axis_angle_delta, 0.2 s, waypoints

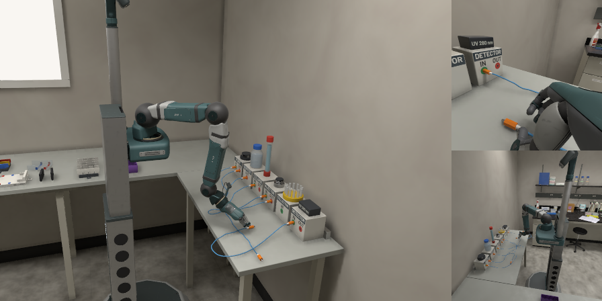R 445 -298 33, 59 9 -80, 18 -98 2, 15, tips 17 26 106, 17 68 108, 7 43 74. Camera -189 -1581 897, 35 87 -34, 93 -36 4

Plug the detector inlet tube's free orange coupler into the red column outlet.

position: 0.0 0.0 -0.3; rotation: 0.59 -0.52 -0.61 2.0; gripper: 1.5; thumb: 0.0 -0.1 0.0; index: 0.0 0.0 0.0; middle: 0.0 0.0 0.0
